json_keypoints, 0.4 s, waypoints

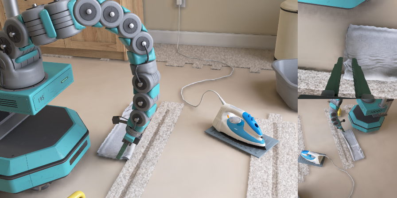R 360 101 23, -47 -1 -88, -3 100 0, 22. Camera 864 -912 885, -30 83 -48, 95 31 -5
{"arm": {"points": [416.0, 102.5, 128.9, 360.5, 80.1, 22.8, 359.1, 121.6, 22.9]}}

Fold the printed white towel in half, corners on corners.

{"arm": {"points": [416.7, 102.5, 134.1, 361.2, 80.1, 28.0, 359.8, 121.6, 28.1]}}
